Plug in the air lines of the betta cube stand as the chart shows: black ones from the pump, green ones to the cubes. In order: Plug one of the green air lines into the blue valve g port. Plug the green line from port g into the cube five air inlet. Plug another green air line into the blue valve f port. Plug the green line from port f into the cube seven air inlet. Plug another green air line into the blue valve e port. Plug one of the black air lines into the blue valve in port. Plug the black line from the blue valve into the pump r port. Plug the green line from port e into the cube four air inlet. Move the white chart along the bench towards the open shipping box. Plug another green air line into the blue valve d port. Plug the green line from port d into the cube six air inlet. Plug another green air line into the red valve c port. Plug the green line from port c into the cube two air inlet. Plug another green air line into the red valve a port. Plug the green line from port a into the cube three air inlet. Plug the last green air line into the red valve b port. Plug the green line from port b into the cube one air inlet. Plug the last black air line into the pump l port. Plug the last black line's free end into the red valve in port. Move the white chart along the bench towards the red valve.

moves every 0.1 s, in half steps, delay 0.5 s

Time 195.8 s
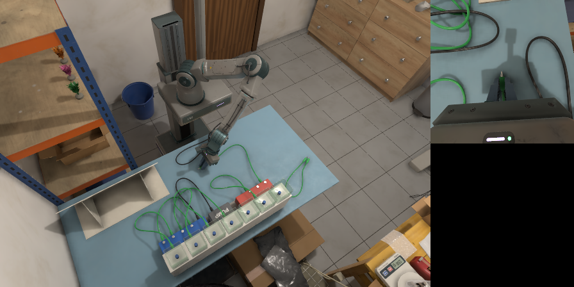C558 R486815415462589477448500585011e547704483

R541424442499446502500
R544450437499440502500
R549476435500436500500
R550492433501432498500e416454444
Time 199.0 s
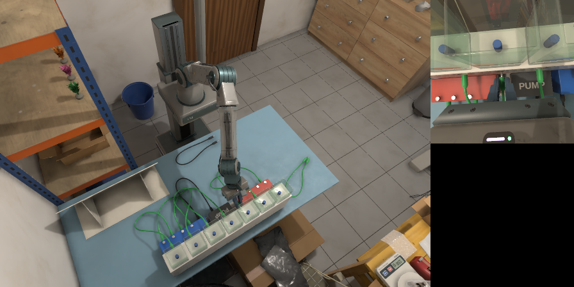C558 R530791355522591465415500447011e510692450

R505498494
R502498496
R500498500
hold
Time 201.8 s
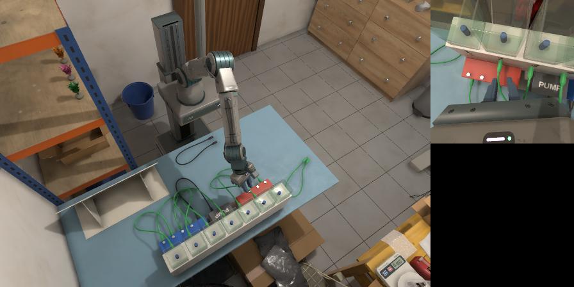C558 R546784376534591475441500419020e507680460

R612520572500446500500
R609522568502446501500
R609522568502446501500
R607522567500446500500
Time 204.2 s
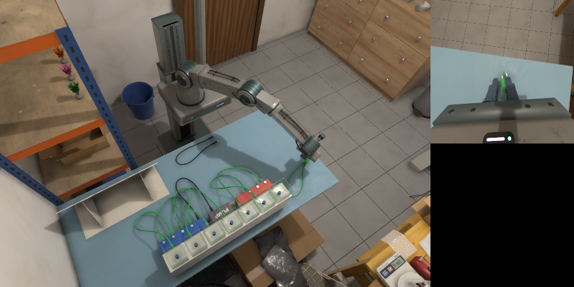C558 R625808428529591529571500429016e542724459

R501514498
R503508499
R500504500
hold
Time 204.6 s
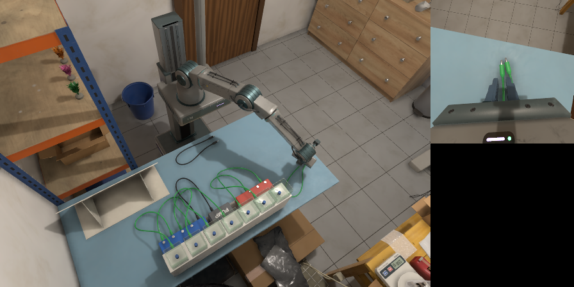C558 R620814422527592530574500433016e540728455

hold
R500500500500500500484
hold
hold
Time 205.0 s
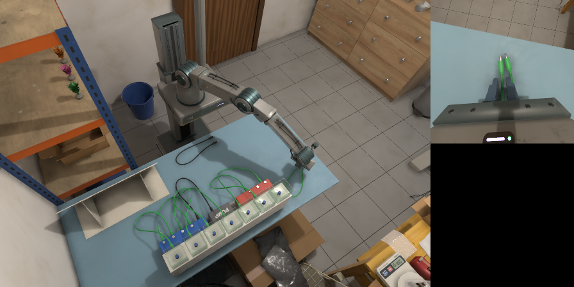C558 R620817421526592530575500434016e541730455

R498500499
hold
hold
hold
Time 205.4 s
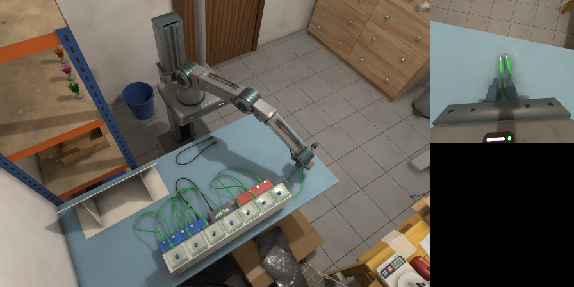C558 R620817421527592530575500434005e541730455

hold
hold
hold
R491500505
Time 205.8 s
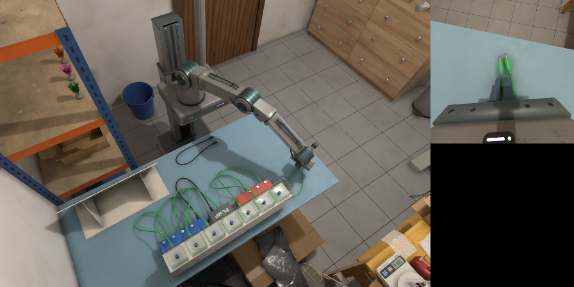C558 R620817421527592530575500434005e541730455

R482498509
R473498514
R473496514500500500510
R483496507
hold
R499500502
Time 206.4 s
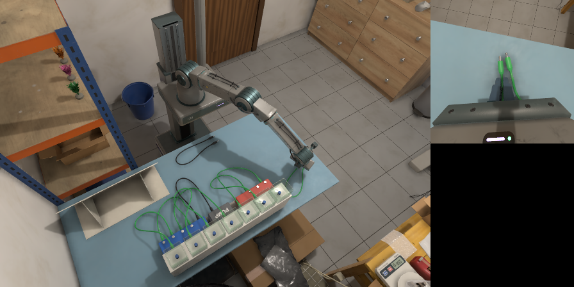C558 R618817422527592530575500434005e540727455

R501500503500500500505
hold
R500500500
hold
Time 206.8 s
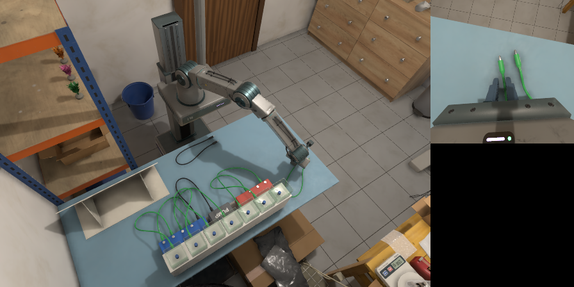C558 R614816424527592530575500434015e538721455

hold
hold
R505498503500492500500
R512496508503484499500
R519496516503478499500
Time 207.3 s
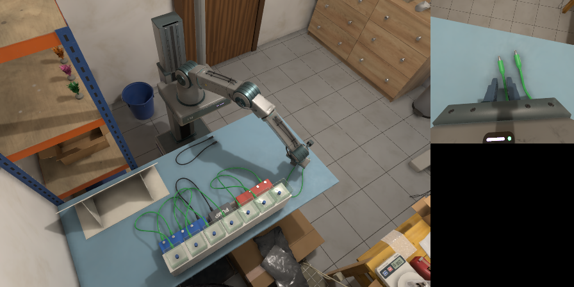C558 R614816424527592530575500434020e538721455

R521498521501480498500
R521500526500488500500
R517504524500496500500
R510508516
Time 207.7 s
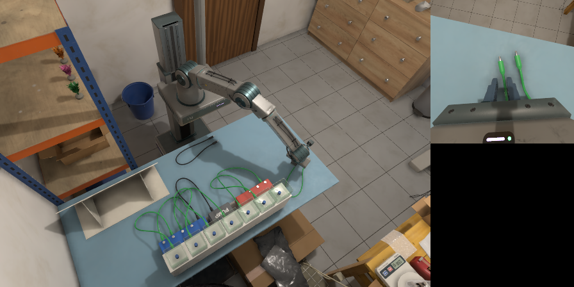C558 R615816425525591532578500438020e539723455

R504506506
R500504500
R500502500
hold
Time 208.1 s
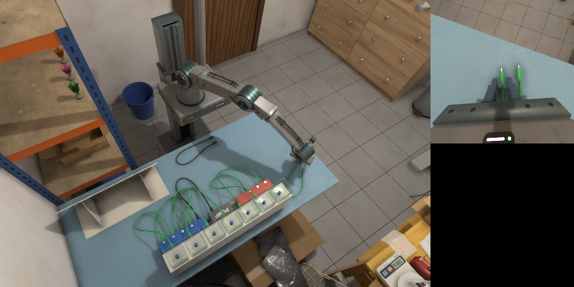C558 R620816430522591535584500446020e541727457

hold
R499500497
R496498494
R496500494
R499502497
hold
R500502500500500500497
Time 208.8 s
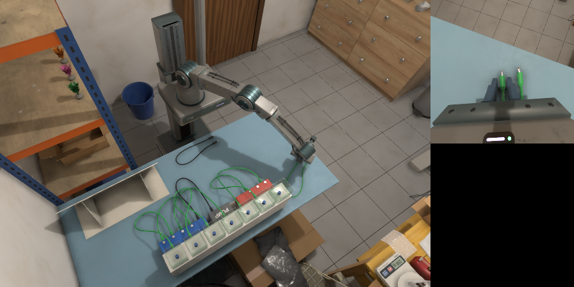C558 R620817431522591535584500446020e542728457

R501502503
R501502503500500500483
hold
hold
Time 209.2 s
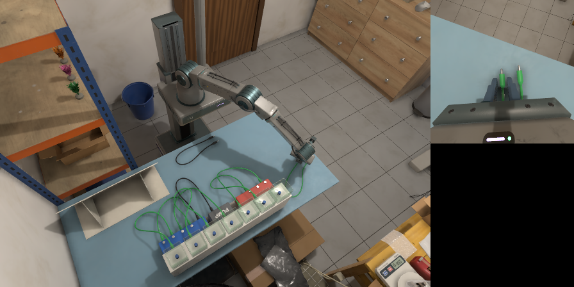C558 R620817430522591534584500446020e541728457

hold
hold
hold
hold
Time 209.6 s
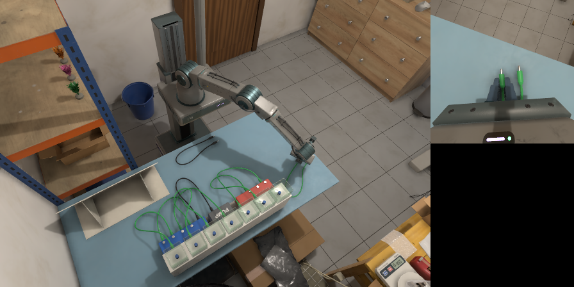C558 R619817430522591534584500446011e541728457

R500490500
R500476500500502500500
R495456502500514500500e494448513
R488442506500528500500
R480434508500544500500
R472436511500558500500
R468438511500568500500
R467438513500572500500
